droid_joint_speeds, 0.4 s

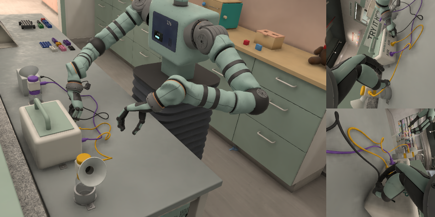R joints 51 17 -51 76 68 -58 -29, 522 53 39, 43 0 -90, 1 100 0, 0, tips 17 30 90, 17 46 90, 5 38 53. L joints 2 67 1 120 86 -60 -8, 429 345 154, 33 8 -94, -67 72 -17, 26, tips 12 -20 105, 18 -59 105, 4 -59 105. Torso joints 317. Base. Camera 837 1027 708, -53 -68 -51, -82 56 11

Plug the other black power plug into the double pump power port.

[-0.05, 0.04, -0.02, 0.18, -0.08, -0.06, 0.14, 0.93, -0.006, -0.052, 0.021, -0.008, 0.058, 0.015, 0.000, 0.000, 0.013, -0.02, 0.00, 0.02, 0.02, 0.00, 0.01, 0.00, 0.67, 0.000, 0.000, 0.000, 0.000, 0.000, 0.000, 0.000, 0.000, 0.000, 0.000, 0.001, 0.000, -0.001]
